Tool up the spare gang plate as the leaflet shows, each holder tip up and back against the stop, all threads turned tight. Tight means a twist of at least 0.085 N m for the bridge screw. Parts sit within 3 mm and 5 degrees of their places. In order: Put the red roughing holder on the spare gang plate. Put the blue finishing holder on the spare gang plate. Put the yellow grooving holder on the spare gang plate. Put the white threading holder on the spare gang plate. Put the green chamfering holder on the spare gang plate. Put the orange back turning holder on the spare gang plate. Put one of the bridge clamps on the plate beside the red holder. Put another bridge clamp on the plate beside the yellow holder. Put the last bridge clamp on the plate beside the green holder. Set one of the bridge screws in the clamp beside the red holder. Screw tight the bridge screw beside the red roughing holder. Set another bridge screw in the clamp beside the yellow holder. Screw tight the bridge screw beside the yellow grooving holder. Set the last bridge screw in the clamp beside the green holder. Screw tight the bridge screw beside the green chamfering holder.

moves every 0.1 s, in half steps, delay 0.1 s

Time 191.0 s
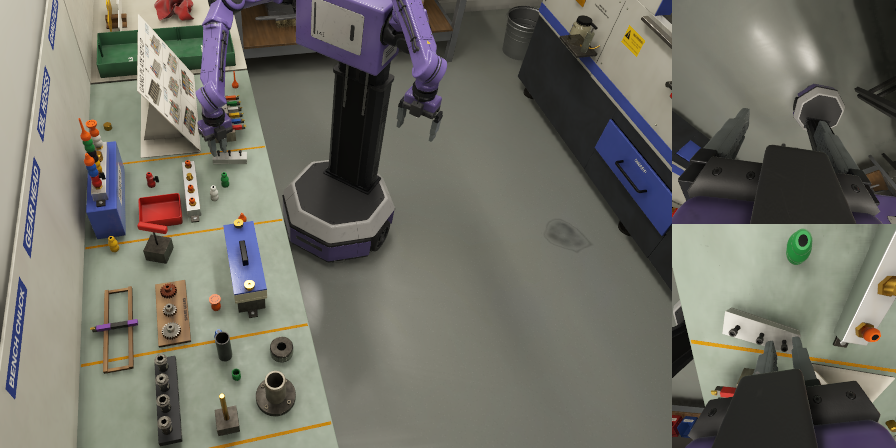C550 R428830595500600500417500444024e433741672 L579781572500600500415500553094e555691645

hold
hold
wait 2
R500468500
R500436500
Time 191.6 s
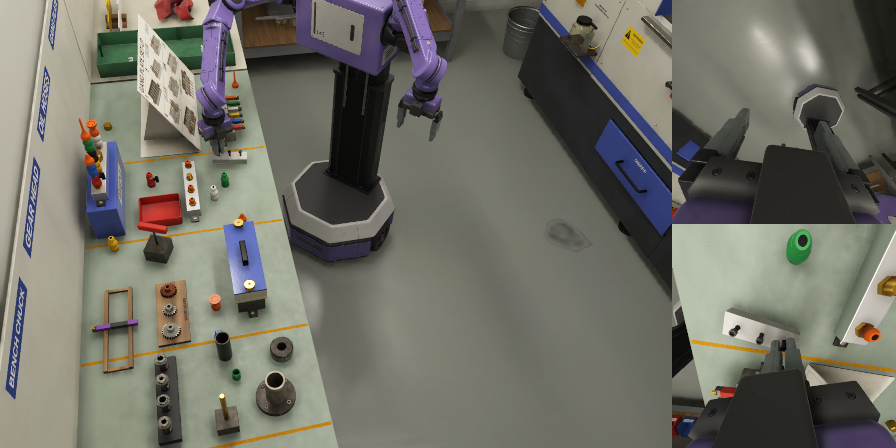C550 R428830595500600500417500444009e433741672 L579781572500600500415500553094e555691645

R500398500500494500500
R501380502500482500500
R500372504500448500500e490454527
R501374509500412500500
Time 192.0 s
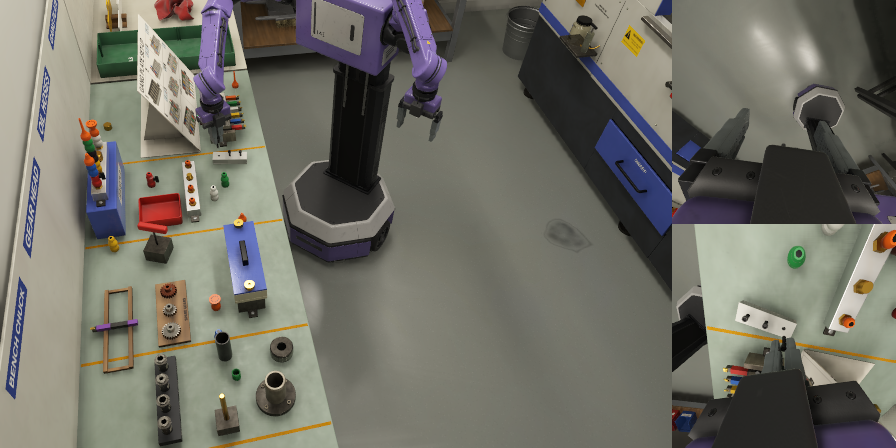C550 R428815595500600500420500439009e434734674 L579781572500600500415500553094e555691645

R500386516502384499500
R500398523500372500500
R500414532500368500500
R501426541500368500500e462486550
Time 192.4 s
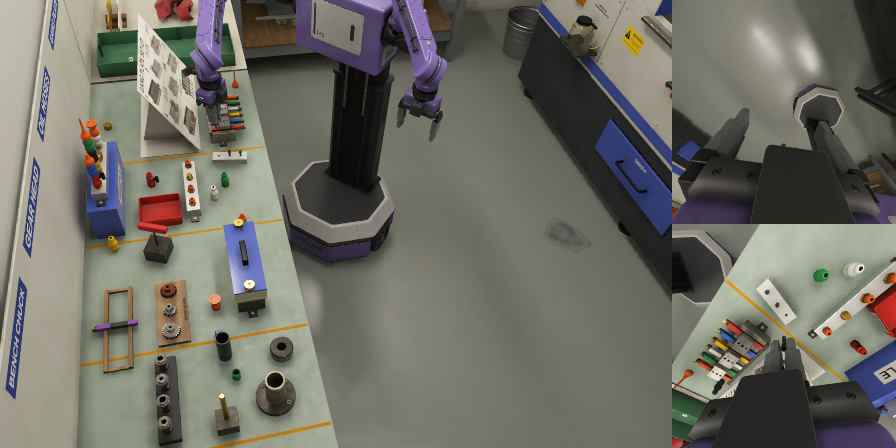C550 R428797598500600500469500405009e431728680 L579781572500600500415500553094e555691645

R502444552500366500500e455496554
R503458561500366500500e450502562
R503474572500366500500e445510569
R503488580500366500500e443518573
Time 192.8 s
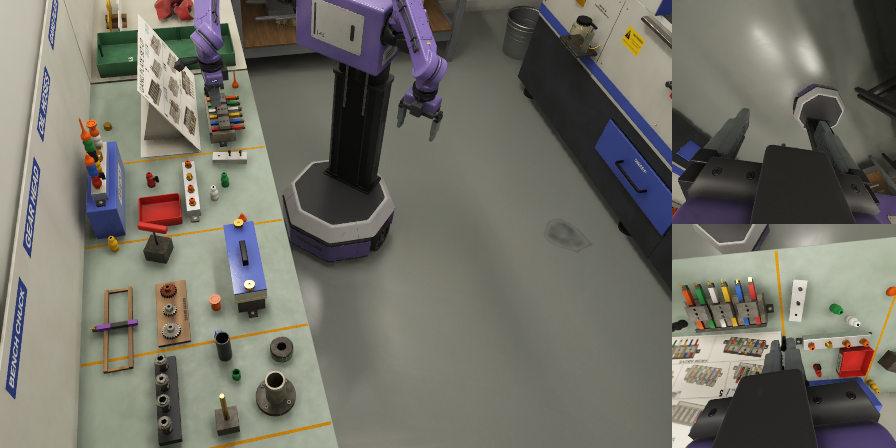C550 R428788606500600500541500409009e424726688 L579781572500600500415500553094e555692645

R504504581500368500500e445528572
R503520577500368500500e449538567
R503536568503368501500e454548557
R502552559503368501500e460558547
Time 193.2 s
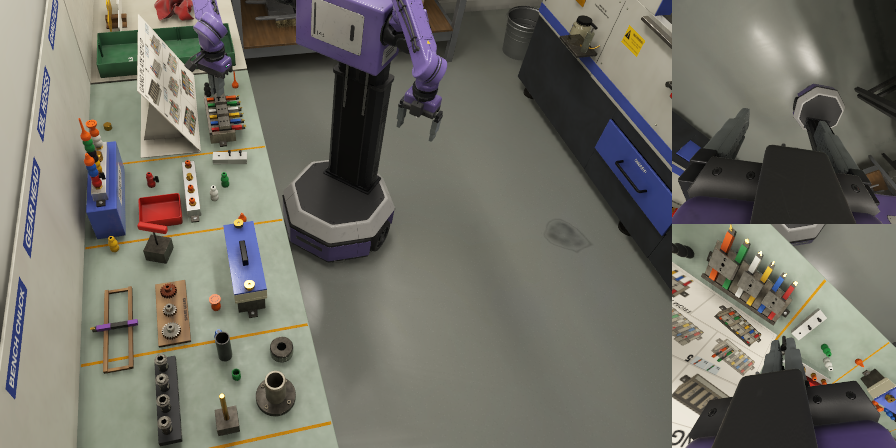C550 R429789619500600499591500460009e415730700 L579781573500600500415500553094e555692645

R502570547503372501500
R502584536500384500500
R501586522500418500500
R501578513
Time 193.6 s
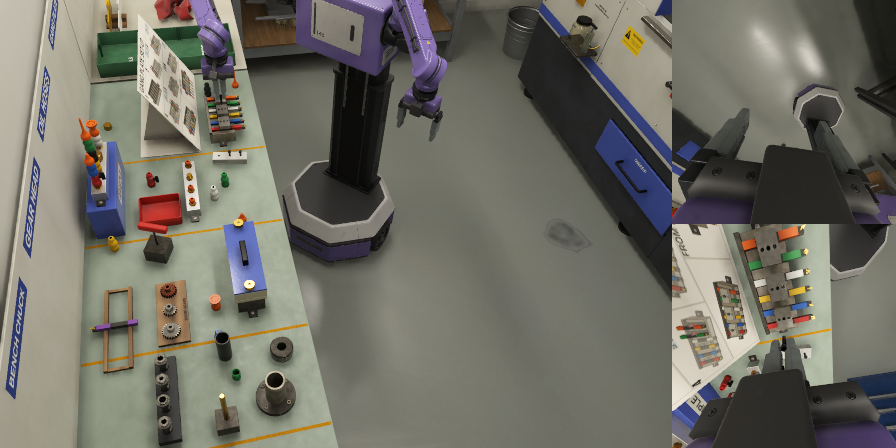C550 R429800626500600500596500526009e409739707 L579781572500600500415500553094e555692645

R501554506
hold
R501512502
hold
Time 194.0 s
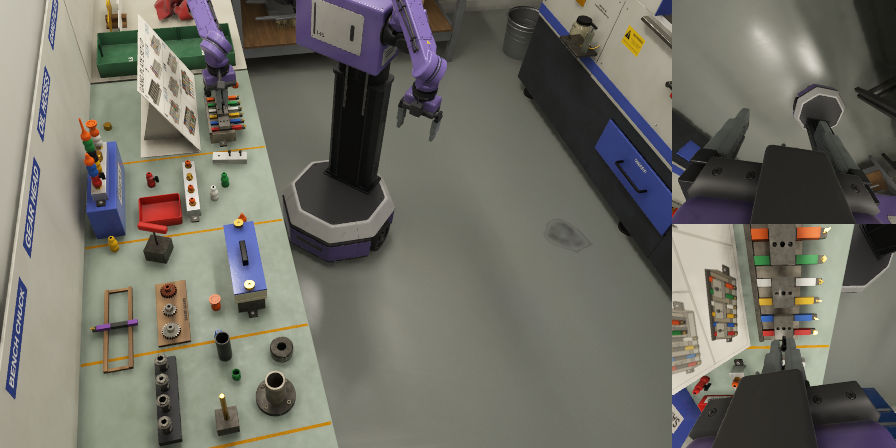C550 R429808627500600500592500539009e408745708 L579781572500600500415500553094e555692645

hold
hold
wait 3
R499514498
R499528498
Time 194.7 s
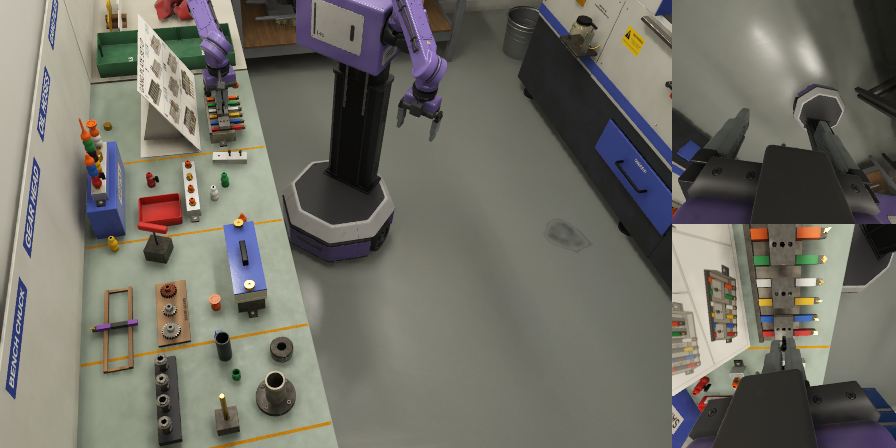C550 R429809627500600500592500538009e408745708 L579781572500600500415500553094e555692645

R499538498
R500536500
R500524500
R500512500
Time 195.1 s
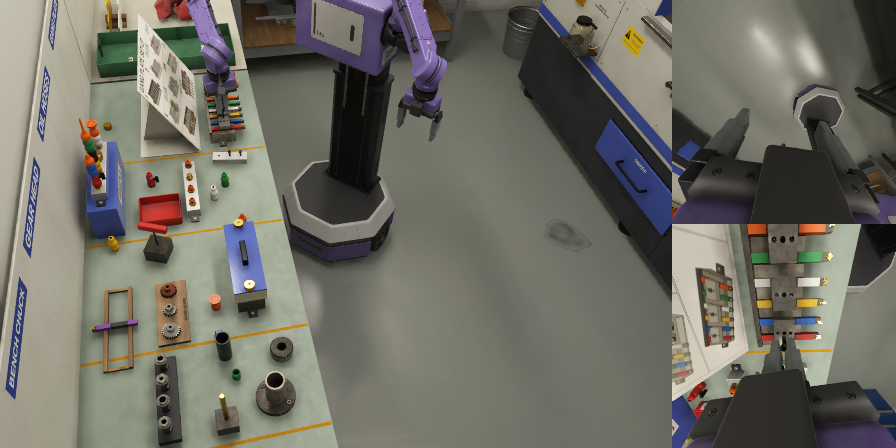C550 R429814627500600500592500538009e408747707 L579781572500600500415500553094e555692645

hold
hold
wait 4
R500502500
R500508500502500499500
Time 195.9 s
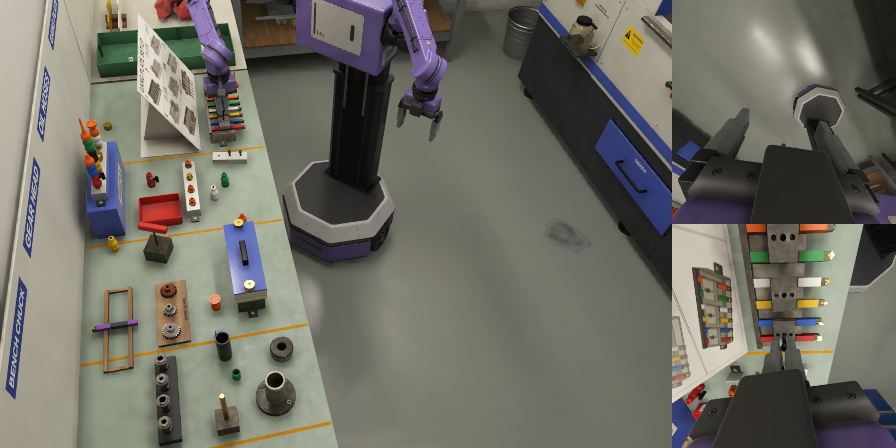C550 R429815627500600500592500538009e408747707 L579781572500600500415500553094e555692645

R500512500e499512498
R500514500
R500514500
R501514502
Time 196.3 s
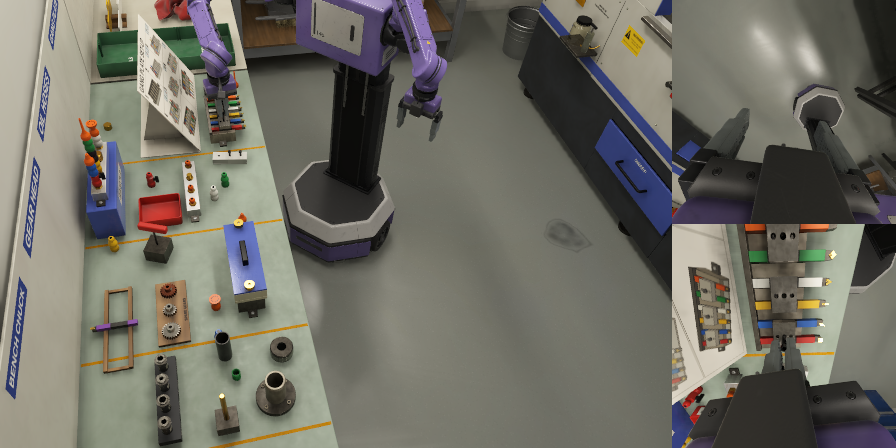C550 R429817627500600501592500538009e407749706 L579781572500600500415500553094e555692645

R503516501
R503516501
R500516500
R500516500
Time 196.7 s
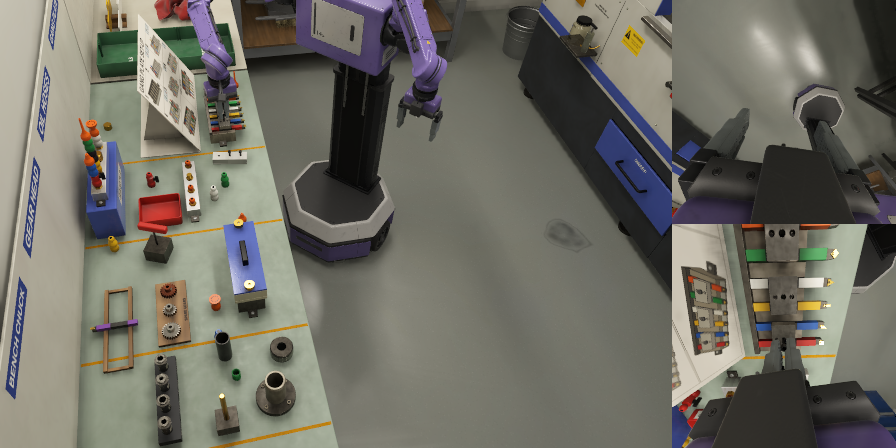C550 R429819627500600501592500538009e407750706 L579781572500600500415500553094e555692645

R500516500
R500514500
R500514500
R500510500
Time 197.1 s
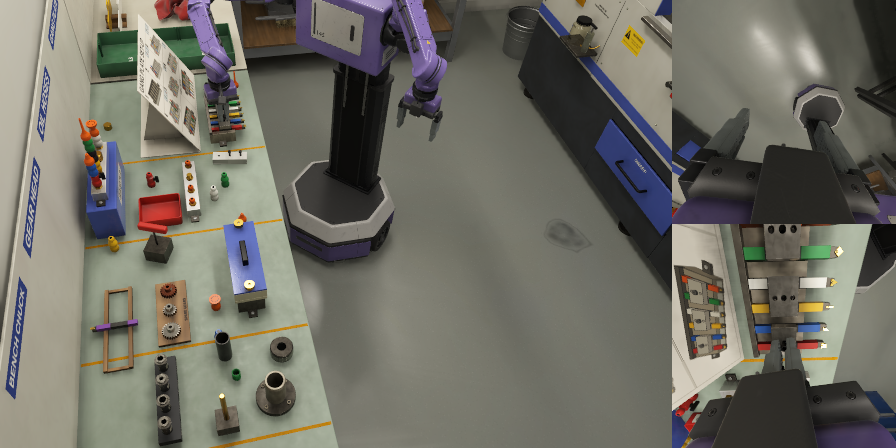C550 R429822627500600501592500538009e407751706 L579781572500600500415500553094e555692645

hold
R500502500
hold
hold
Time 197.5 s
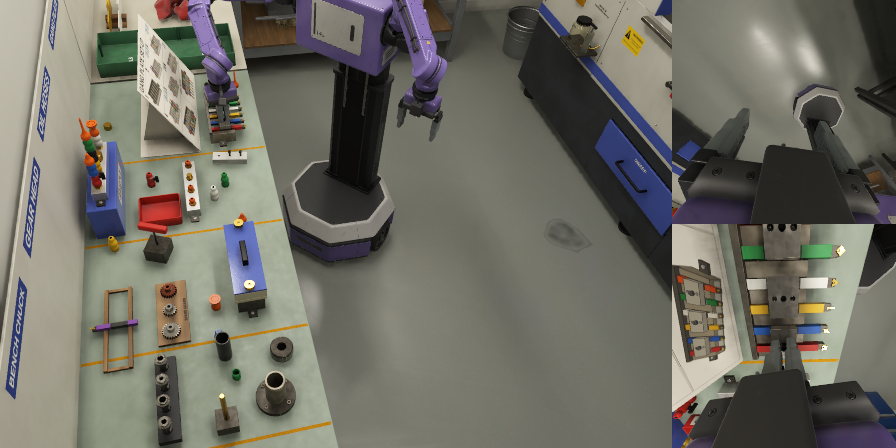C550 R429823627500600501592500538009e407751706 L579781572500600500415500553094e555692645

R500500500500500500510
R500500500500500500507
hold
hold
hold
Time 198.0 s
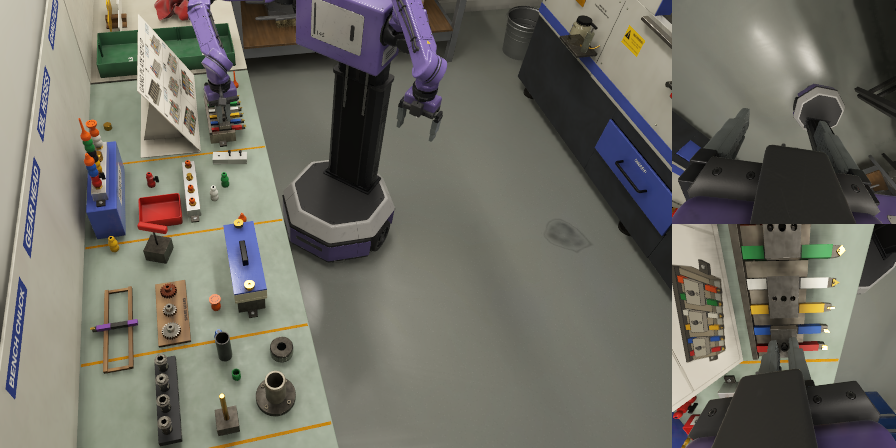C550 R429823627500600501592500538016e407751706 L579781572500600500415500553094e555692645

hold
R500498500
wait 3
R500500500500550500484
R500500500500600500500e502486499
R500500500498640501500
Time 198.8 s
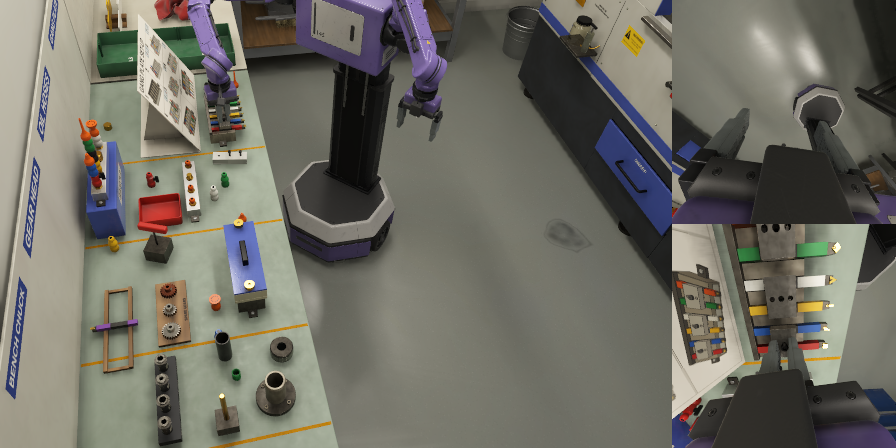C550 R429823627500600501596499528009e407751706 L579781572500600500415500553094e555692645

R500500500500656500500
R500500500500660500500e505470497
R500500500500662500500
R500500500501664502500
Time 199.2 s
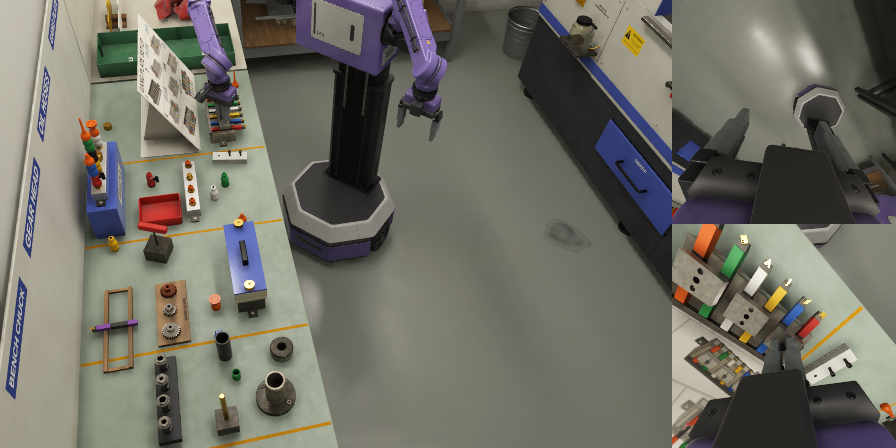C550 R429823627501600500585499447009e408747705 L579781573500600500415500553094e555692645

R500500500501664502500e509468492
R500500500501664502500
R500500500500664500500
R500500500500664500500e516460488
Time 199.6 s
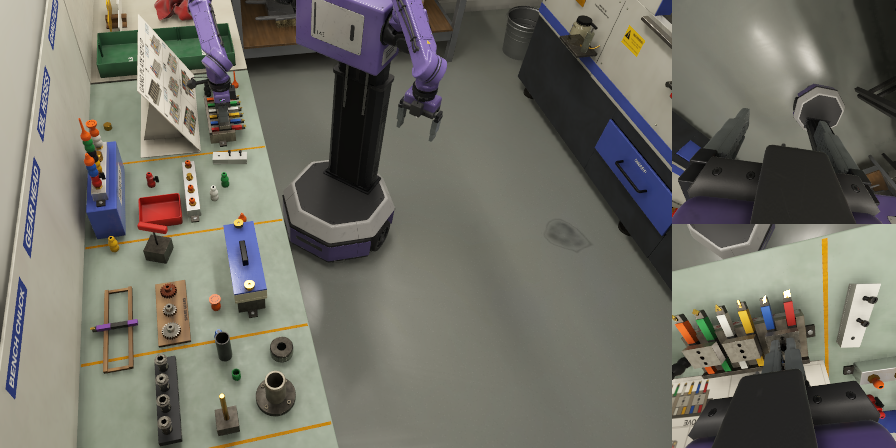C550 R429823627500600500512500401009e410741704 L579781573500600500415500553094e555691645

R500500500500664500500
R500500500502664499500e520460483
R500500500502662499500
R500500500500662500500e524460481
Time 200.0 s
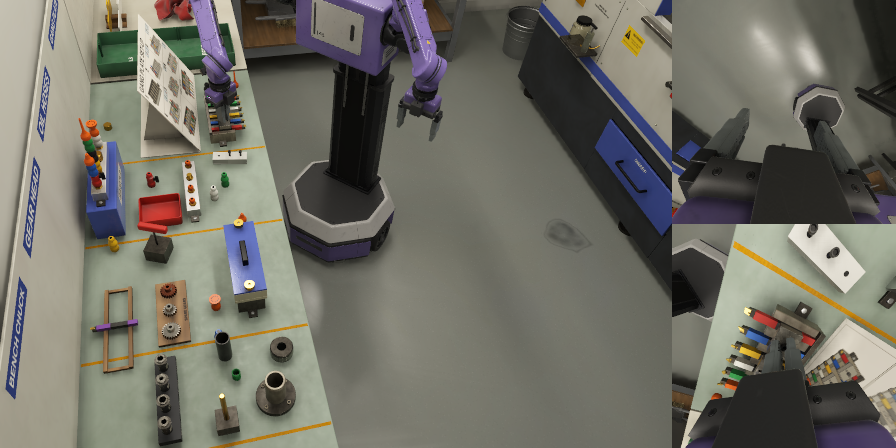C550 R429823627500600500429500429009e412735702 L579781573500600500415500553094e555692645

R500500500501662502500
R500500500501664502500e532456479
R500500500500664500500
R500500500500664500500
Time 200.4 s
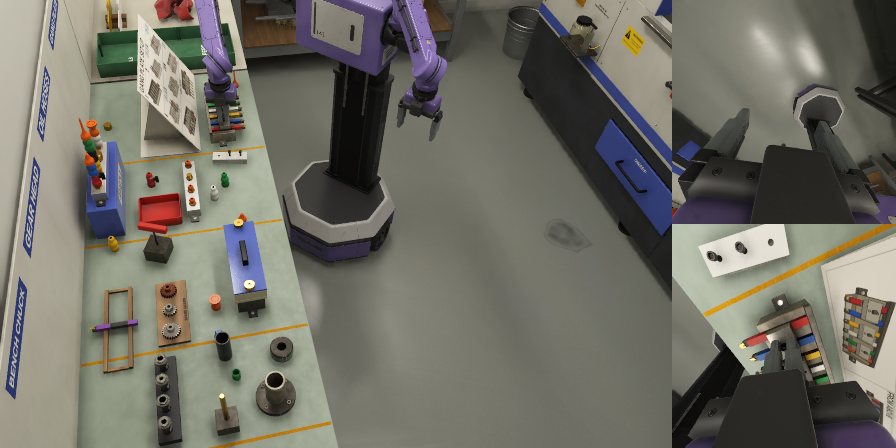C550 R429823627500600500401500511009e417727699 L579781573500600500415500553094e555691645

R500500500500664500500e545452474
R500500500500664500500
R500500500500664500500e550458471
R500500500501662502500
